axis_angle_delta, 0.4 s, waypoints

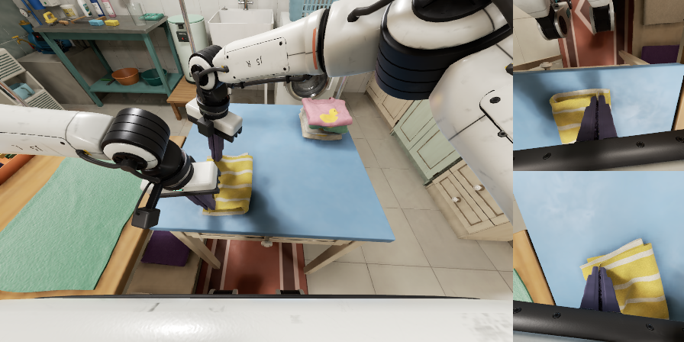R 506 122 841, 7 15 -99, -46 -87 -17, 2. L 349 122 826, 15 -11 -98, -2 99 -11, 3. Base. Head 0 52. Camera 145 0 1228, 61 0 -79, 0 -100 0

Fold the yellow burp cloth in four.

right position: 0.6 0.8 -1.5; rotation: 0.59 -0.38 0.71 0.7; gripper: 1.7
left position: 0.1 0.3 -0.1; rotation: -0.28 -0.94 0.20 0.1; gripper: 1.8
